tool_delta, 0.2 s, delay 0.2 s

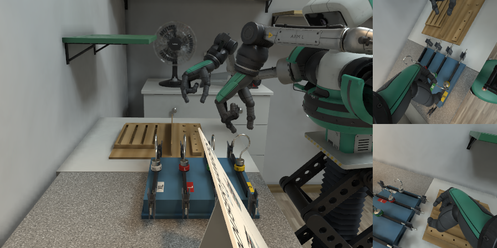R 30 219 963, 1 88 -47, -100 0 -3, 20, tips 15 23 124, 15 71 125, 6 43 74, -10 40 66, -21 39 59. L 141 235 741, 32 93 -15, 85 -36 -38, 15, tips 15 -25 124, 15 -68 126, 7 -43 74, -10 -40 66, -22 -40 58. Base. Camera 421, 1 30 95, 100 -2 0

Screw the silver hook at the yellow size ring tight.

R500500500500500500501t500500500i500500500m500500500r500500500l500500500 L498500500500540393499t500500500i500500500m500500500r500500500l501501501 B500500500
